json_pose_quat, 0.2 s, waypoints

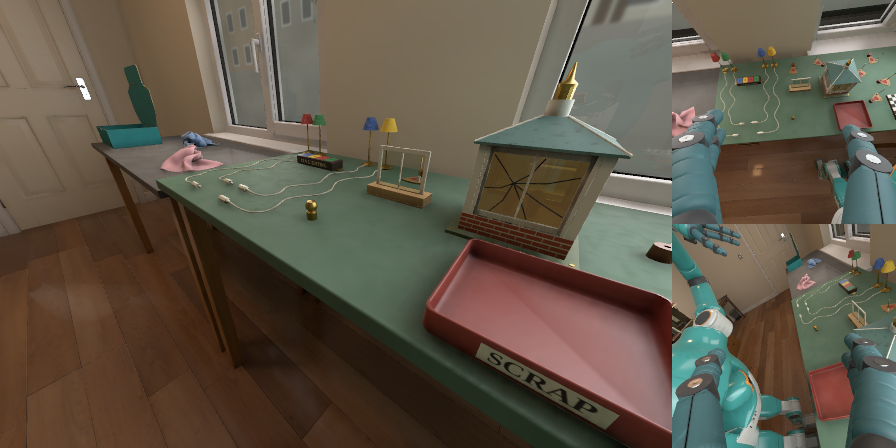R 379 -64 359, -10 92 -37, 90 -8 -43, 126, tips 0 -75 146, 12 74 147, -12 74 147. L 291 354 486, 63 -4 -78, -18 -98 -9, 126, tips 0 75 145, 12 -74 147, -12 -74 147. Base. Head 38 27. Camera 166 57 180, 70 55 -46, 62 -79 0
{"right": {"position": [0.379, -0.064, 0.359], "rotation": [0.495, -0.685, -0.464, -0.265], "gripper": 0.126, "thumb": [0.000, -0.075, 0.146], "index": [0.012, 0.074, 0.147], "middle": [-0.012, 0.074, 0.147]}, "left": {"position": [0.291, 0.354, 0.486], "rotation": [0.014, -0.937, 0.100, -0.334], "gripper": 0.126, "thumb": [0.000, 0.075, 0.145], "index": [0.012, -0.074, 0.147], "middle": [-0.012, -0.074, 0.147]}, "base": [0.000, 0.000, 0.000], "head": [0.664, 0.479]}

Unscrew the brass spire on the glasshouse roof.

{"right": {"position": [0.380, -0.065, 0.358], "rotation": [0.495, -0.685, -0.463, -0.266]}, "left": {"position": [0.292, 0.353, 0.486], "rotation": [0.015, -0.937, 0.100, -0.333]}, "base": [-0.012, 0.021, 0.041]}
